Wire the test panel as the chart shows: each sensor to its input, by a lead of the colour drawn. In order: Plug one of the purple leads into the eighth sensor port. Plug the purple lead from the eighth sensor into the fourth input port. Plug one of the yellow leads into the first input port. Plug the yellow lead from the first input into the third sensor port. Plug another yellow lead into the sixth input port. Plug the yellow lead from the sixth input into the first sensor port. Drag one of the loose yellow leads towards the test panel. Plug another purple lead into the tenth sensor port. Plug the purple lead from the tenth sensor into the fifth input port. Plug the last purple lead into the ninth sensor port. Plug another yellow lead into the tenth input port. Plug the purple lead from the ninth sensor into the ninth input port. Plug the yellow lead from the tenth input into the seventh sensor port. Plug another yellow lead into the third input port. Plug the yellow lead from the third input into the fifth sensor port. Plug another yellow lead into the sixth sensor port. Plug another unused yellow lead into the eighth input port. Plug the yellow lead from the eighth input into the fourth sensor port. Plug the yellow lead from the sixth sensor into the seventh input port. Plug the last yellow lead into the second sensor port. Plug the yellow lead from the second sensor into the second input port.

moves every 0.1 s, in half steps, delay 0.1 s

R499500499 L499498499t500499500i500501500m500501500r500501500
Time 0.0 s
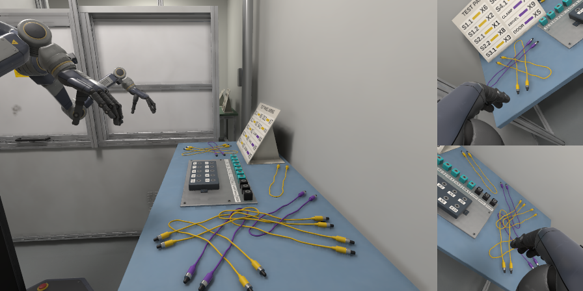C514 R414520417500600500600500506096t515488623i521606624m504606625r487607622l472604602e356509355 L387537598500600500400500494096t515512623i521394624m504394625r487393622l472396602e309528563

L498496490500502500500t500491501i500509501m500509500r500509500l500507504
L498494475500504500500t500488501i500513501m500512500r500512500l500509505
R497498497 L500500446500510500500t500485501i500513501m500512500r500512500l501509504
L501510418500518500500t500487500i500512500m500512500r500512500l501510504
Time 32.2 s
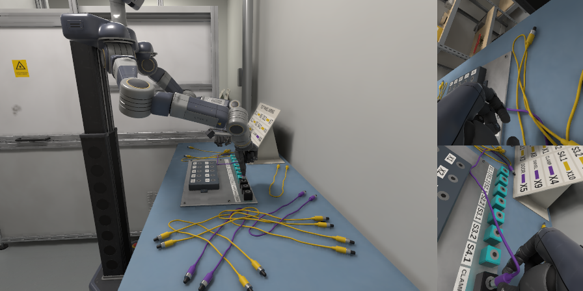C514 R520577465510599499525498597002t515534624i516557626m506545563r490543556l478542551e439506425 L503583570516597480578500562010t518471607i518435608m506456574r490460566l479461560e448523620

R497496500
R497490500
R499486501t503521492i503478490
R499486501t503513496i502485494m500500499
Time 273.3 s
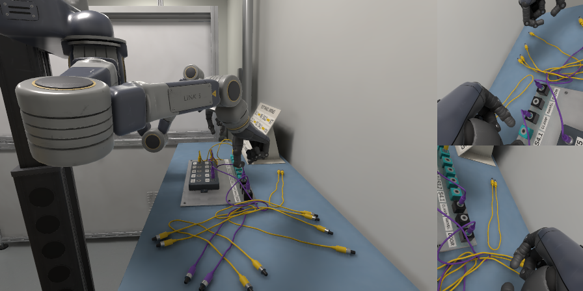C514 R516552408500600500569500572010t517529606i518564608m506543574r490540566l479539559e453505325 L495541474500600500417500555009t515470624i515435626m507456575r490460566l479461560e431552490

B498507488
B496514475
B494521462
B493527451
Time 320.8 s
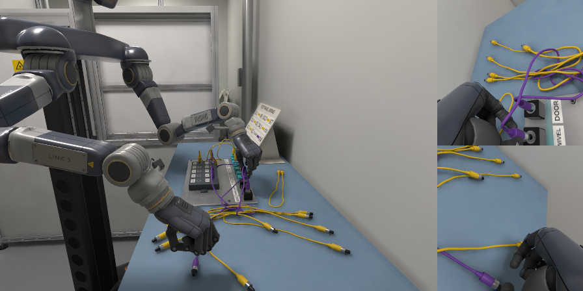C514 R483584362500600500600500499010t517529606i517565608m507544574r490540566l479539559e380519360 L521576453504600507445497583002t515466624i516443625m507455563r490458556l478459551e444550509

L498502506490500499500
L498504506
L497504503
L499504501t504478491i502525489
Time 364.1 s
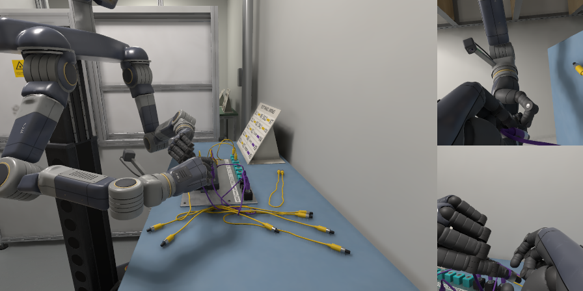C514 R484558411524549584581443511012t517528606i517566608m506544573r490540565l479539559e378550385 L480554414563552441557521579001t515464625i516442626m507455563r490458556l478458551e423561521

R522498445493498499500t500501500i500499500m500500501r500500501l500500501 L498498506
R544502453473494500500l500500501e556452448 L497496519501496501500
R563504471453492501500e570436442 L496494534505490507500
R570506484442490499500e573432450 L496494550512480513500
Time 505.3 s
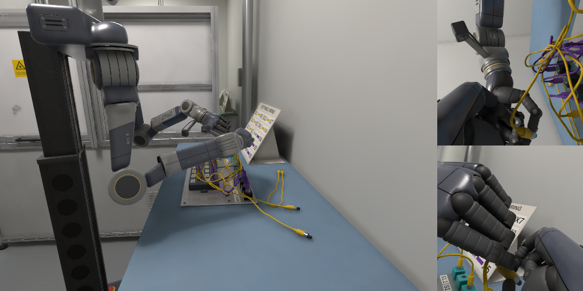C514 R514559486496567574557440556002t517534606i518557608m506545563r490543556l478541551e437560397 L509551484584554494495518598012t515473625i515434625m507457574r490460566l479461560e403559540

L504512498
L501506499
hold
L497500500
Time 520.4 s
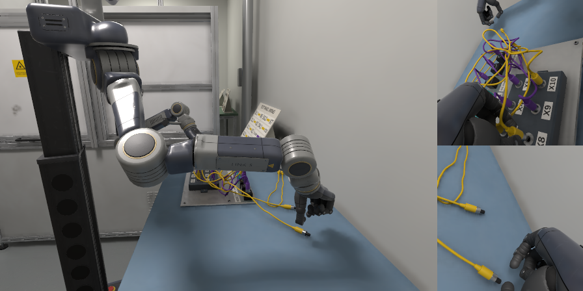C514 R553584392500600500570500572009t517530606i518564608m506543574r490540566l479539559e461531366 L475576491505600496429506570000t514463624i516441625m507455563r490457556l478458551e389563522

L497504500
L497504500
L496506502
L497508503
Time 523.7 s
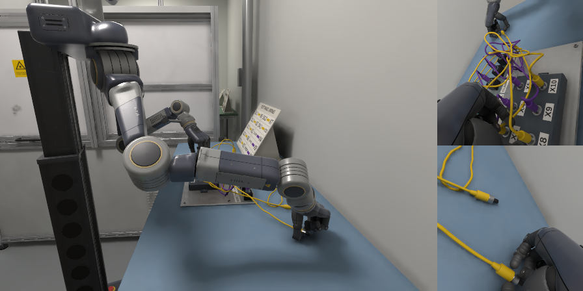C514 R554597395500600500570500571009t517530606i518564608m506543574r490540566l479539559e461536371 L475573491505600496429506570010t515471624i515435626m506457574r490460566l478461559e391563524

R497504500 L499492501
Ri499501501 L497496500
hold
R497504500t500504500i500497501 Li500501499
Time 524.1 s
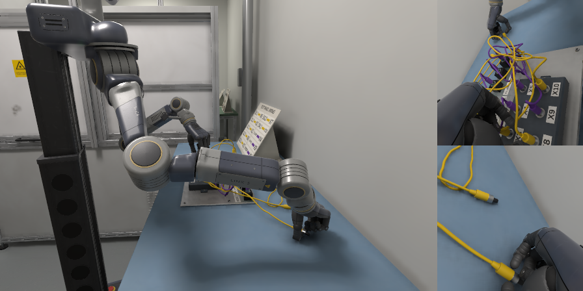C514 R554597395500600500570500571009t517530606i518564607m506543574r490540566l479539559e461536371 L475570491505600496429506570010t515471624i515435626m506457574r490460566l478461559e393563526

Rt500505500i500496501 L499500501
hold
Ri500496501 Li500501500
Ri500496501
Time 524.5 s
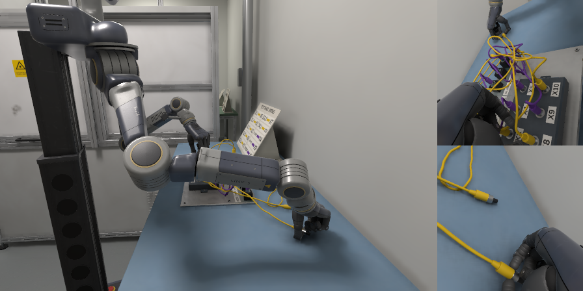C514 R554597395500600500570499571004t517533606i518561607m506543574r490540566l479539559e461536371 L475570491505600496429506570010t515471624i515436625m506457574r490460566l478461559e393563526

Rt500499500i500499500
Rt501502498i501497498m500500498r500500498l500500498
Rt501506497i501495497m500500497r500500497
Rm500500497r500500497l501500497
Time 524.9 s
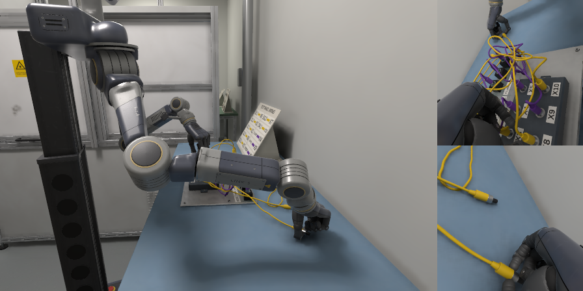C514 R554597395500600500570499571003t517534606i518560607m506543574r490540565l479539559e461536371 L475570491505600496429506570010t515471624i515436625m506457574r490460566l478461559e393563526

Rt501506498i501494499m500500497r500500497
Rm500500497r500500497l501501498
Rm500500497r500500497l501501498 Li499500500
Rt501507497i501494498m500500497r500500497l500500498
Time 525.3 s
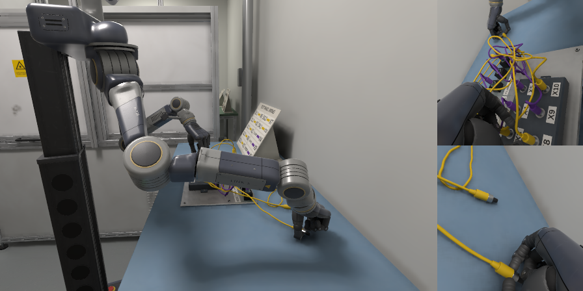C514 R554597394500600500570499571001t518535606i519559607m506544569r490540561l479540556e461536371 L475570491505600496429506570010t515471624i515436625m506457574r490460566l478461559e393563526

R494498500i501493498m500500497l500500498
R494488500m500500497r500501497l500500498e499492492
R496476502e501488487
R499466501m500501498l500501498
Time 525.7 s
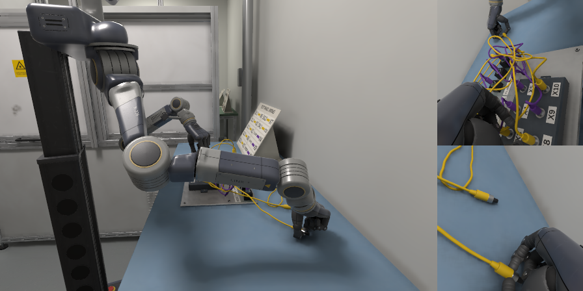C514 R553596394500600500570500571001t518535606i519558608m507544566r490540558l479540553e461536370 L475570491505600496429506570010t515471624i515436625m506457574r490460566l478461559e393563526

R499462501
R497464500i501493496m500501498r499501499
R496478502
hold
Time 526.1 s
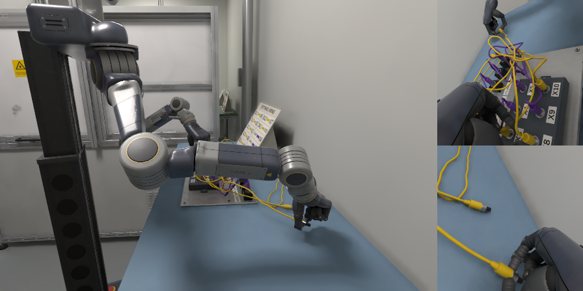C514 R553589394500600500570500571002t518535606i519558608m506545563r490541557l478541551e461533368 L475570491505600496429506570010t515471624i515435625m506457574r490460566l478461559e393563526

R499496501
hold
Rt500509496i501492496r500501500l500501500 L497498500t500502500i500498500
R496486504t501513493i502489493 L500490500
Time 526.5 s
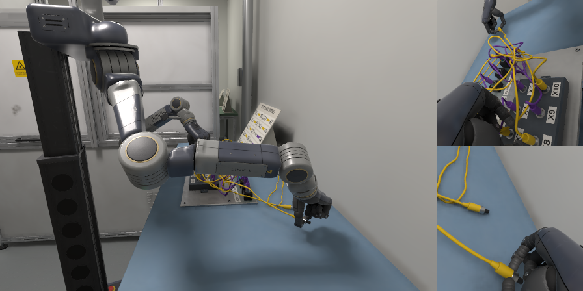C514 R554588394500600500570500571002t518535606i519558607m507545563r490542556l478541551e461533368 L475570491505600496429506570010t515471624i515435625m506457574r490460566l478461559e393563526

R493470507i502488493 L504478496501502499500
R487454521508498499500t502512494i502489494 L513466488505506491500
R481444539520496502500t501507497i501493497r500501499 L522460482510512482500
R470442559533492502500t501505498i501494498e490506499 L528456477514518475500e554482542
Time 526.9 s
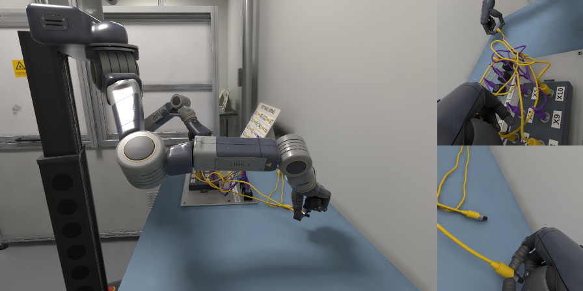C514 R553583397500600503570498571001t517535605i518558607m507545563r490543556l478542551e460533366 L477566489507600498431507572013t515473624i515434625m506456574r490460566l478461559e398562530

R463446572544488504500e489514506 L532454473517524469500
R462454579549486506500t501507497i501492496e493524517 L535456472516526464500
R461462580550486507500t501509496i502491495e493532526 L535460472516528461500
R461466583550486510500t501511495i502490494e495534530 L535464472513528461500
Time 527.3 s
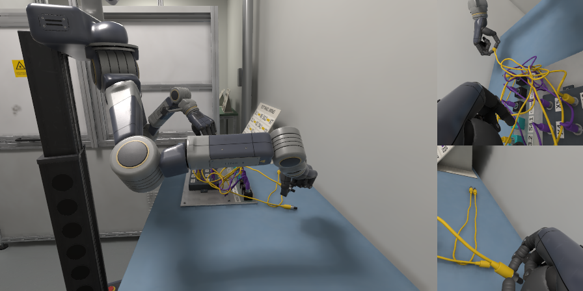C514 R546571412496595532565478573002t518535606i518558608m507545563r490543556l478542551e457536368 L485556484530595507446511583013t515473624i515434625m506456574r490460566l478461559e409558538

R460470587550486510500t501512494i502489494e495536536 L537468474512526460500
R457476590549488511500t502513493i503488493e493538542 L538470475507526458500
R458480593546488511500t502514493i503487493e491538543 L538474475506528460500
R456482598542488510500t501509496i499490495e490536545 L538478475503526460500
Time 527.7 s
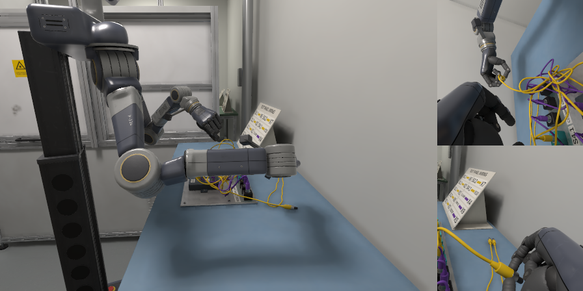C514 R537564433485576564560456567001t517535606i521558608m507545563r490543556l478542551e455544375 L495548477558581506469516594013t515473624i515434625m506456574r490460566l478461559e414556540

R456484598536490511500t502506497i496493496e486534546 L541480475502524462500
R459488589527494508500e484530542 L541488475501522466500
R462490582517496505500e484524534 L538494478500518473500
R467492567509498502500t501506498i501494497 L534502482499510483500
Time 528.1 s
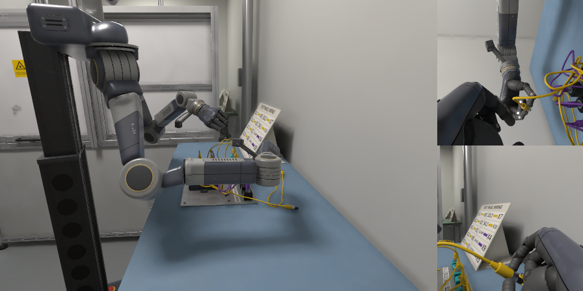C514 R528560454475554580559443557002t518535606i518558608m507545563r490543556l478542551e452552385 L506544471579562495492519598013t515473624i515434625m506456574r490460566l478461559e415555542

R475494553 L529510485498504490500
R482498538 L519512490498502496500
R486498525t501507497 L508510494
R491498513 L501506499
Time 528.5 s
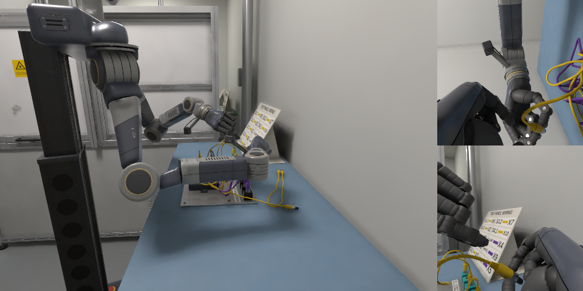C514 R522559466473551582559442556002t518534606i518558608m507545563r490543556l478542551e449555390 L513545468583555490498520598013t515473624i515434625m506456574r490460566l478461559e418553543

hold
hold
hold
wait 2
R499500499
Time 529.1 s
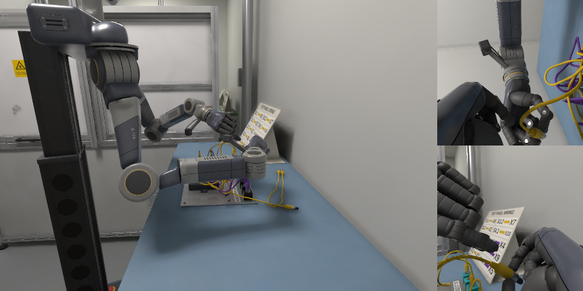C514 R521559468473551582559442556002t518534606i518558608m507545563r490543556l478542551e448555391 L513546467583555490498520598013t515473624i515434625m506456574r490460566l478461559e418553543

hold
hold
hold
L503506500
L507514498500502500500
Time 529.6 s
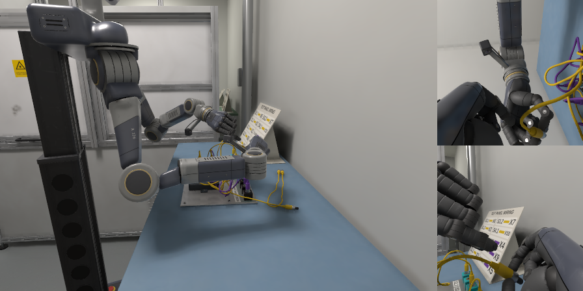C514 R522559468473551582559442556002t518534606i518558608m507545563r490543556l478542551e448555391 L513546467583555490498520598013t515473624i515434625m506456574r490460566l478461559e418553543

L511520496
L511524496
L510524495499500499500
L507520495
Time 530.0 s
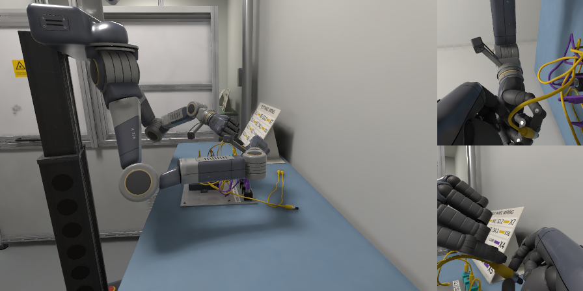C514 R522559468473551582559442556002t518534606i518558608m507545563r490543556l478542551e448555391 L516550467583555489499520598013t515473624i515434625m506456574r490460566l478461559e419553543

L503512497
L500506500
hold
hold
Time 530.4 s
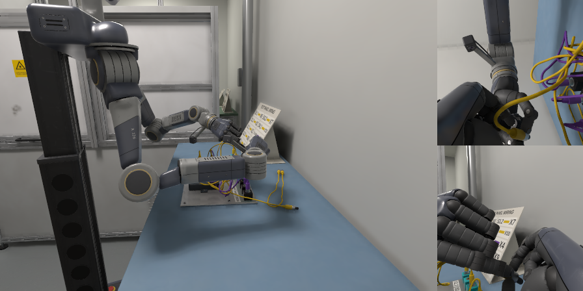C514 R522559468473551582559442556002t518534606i518558608m507545563r490543556l478542551e448555391 L517554466583555489499521598013t515473624i515434625m506456574r490460566l478461559e419553543

hold
Lt500494500i500504500
hold
Li500505500
Lt500496500i500505500
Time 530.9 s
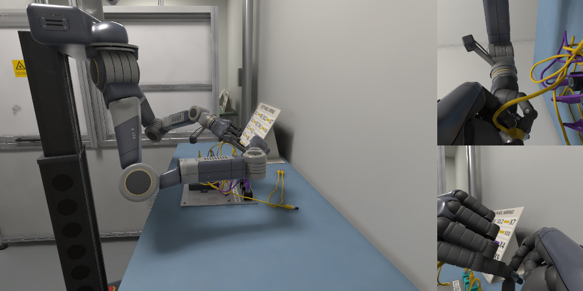C514 R522559468473551582559442556002t518534606i518558608m507545563r490543556l478542551e448555391 L517554466583555489499521598006t515468624i515437625m506457574r490460566l478461559e419553543

Lt500496500i500505500
Lt500498500i500505500
Lt501495498i501506498r500500499
Lt502485495i503515494m500500497r500500497l501499498
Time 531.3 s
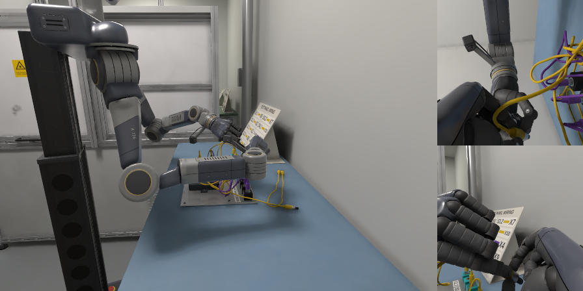C514 R522559468473551582559442556002t518534606i518558608m507545563r490543556l478542551e448555391 L517554466583555489499521598003t515467625i516441626m506457574r490460566l478461559e419553543

Lt503476490i504522489
Lt503475489i504523489m501500497r500500497l501499497
R497498500t501505498i501496498 Lt503475490i502523489m501500497r500500497
Rt500502499i500499500 Li500524489m500500497r500500497l500500498
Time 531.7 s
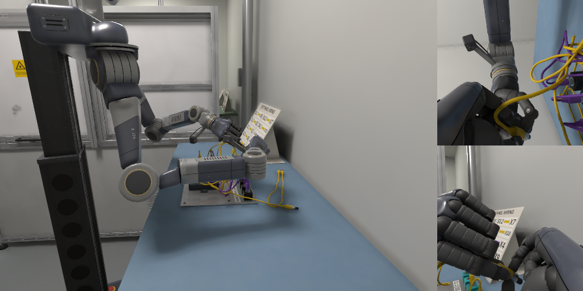C514 R522559468473551582559442556003t517534607i518557607m507545563r490543556l478542551e448555391 L518554466583554489499521598000t515464624i520442625m506456571r490460563l479460557e419553543

Rt500500499i500501500 Li502524489m500500497r500500497l500500498
Rt500498500i500502500 Lt505476490i504523490m500500497r500500497l500500498
Rt500497500i499503500
Rt500496500i499504500 Lm500500497r500499498l500499498
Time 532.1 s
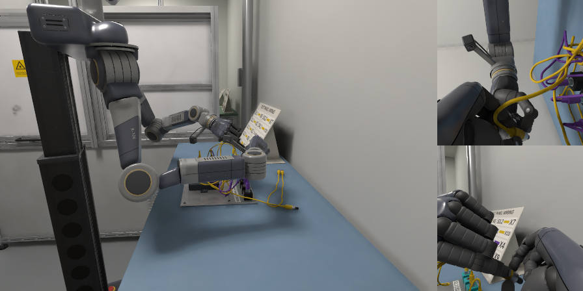C514 R522559468473551582559442556005t517533607i518559608m507545563r490543556l478542551e448555391 L517554466583555489499521598000t514465624i516442625m507456567r490460560l479460554e419553543

Rt500496500i499506500m500499505r500498504l501498503
Rm500499506l500499503
Rt500499500i500502500m500500506r500498507l500499504 Lm500499498r500499498l500499499
Rm500500506r500500504
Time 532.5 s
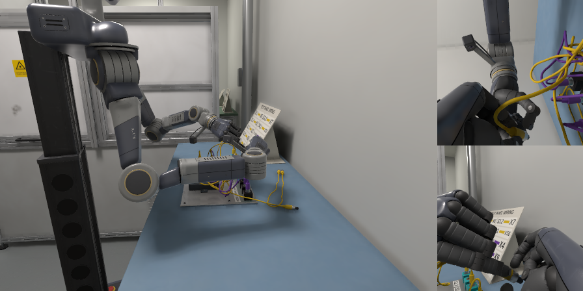C514 R522559468473551582559442556012t517528607i517566608m507544568r490541559l478541554e448555391 L517554466583555489499521598000t515465624i516442625m507456565r490459558l478459552e419553543

R499500499m500500505r500500504
R504498493m500500504l500500502 Lr499498499l500500499
R513496482t500501499i500499500r500499503l501499504
R525492469t500504499i500497499m499500500r500499501l501499502 L497500500
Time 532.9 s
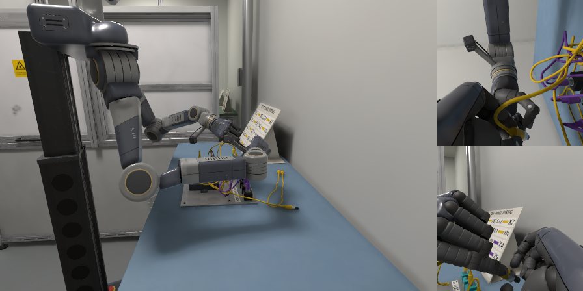C514 R523559466473551582559442556012t517528607i518566608m507544574r490541564l478540557e448555390 L517554466583555489499521598001t515465624i516442625m507455563r490458556l478458551e419553543

R533486454496500499500t500501500i500499500m500500501r500500501l501499502 L497500503
R521478446481504494500e517474459 L495498509
R504472442462510488500r500500501 L491494519
R485472447447514485500 L485490538
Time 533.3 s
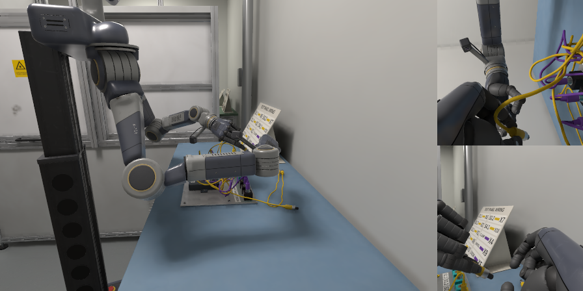C514 R529556456477560577559446560010t517529607i518564608m506544574r490540566l479539559e453551385 L517554467583555489499521598001t515465624i516442625m507455563r490457556l478458551e419553543

R473476458437514484500 L482488556500498503500
R468482464433516486500e491456438 L481488566501492511500
R467486465434516487500e501448439 L484490569503484521500
R468490467439514491500 L490492569502480528500
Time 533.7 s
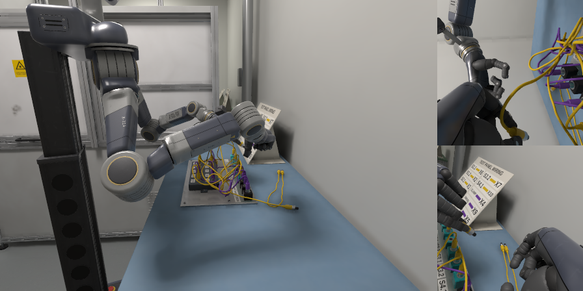C514 R524553444493591542562472573010t517529607i518564608m507544575r490540566l479539560e449544372 L514552480580559493494520598001t515464624i516442625m507455563r490457556l478458551e413554546

R468494467444512493500 L494494567501476533500
R470496468456510496500 L496500565501474535500
R471498469469508496500 L500504564498472538500
R477498474483504498500 L502510561495470541500
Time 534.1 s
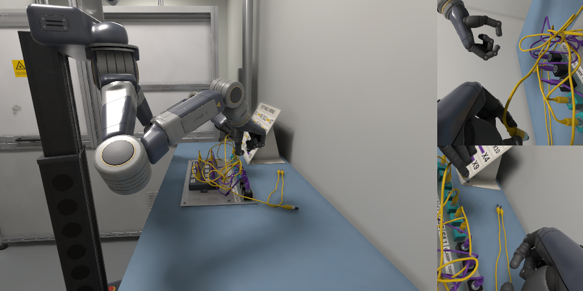C514 R518552435500600505568496573010t517529607i518564608m507544575r490540566l479539560e451534363 L512552495563578506472515595001t515464624i516442625m507455563r490457556l478458551e415552550

R483498480 L506516556494468543500
R491498489 L513526552491468543500
L518534543487468542500
L520544531487470539500
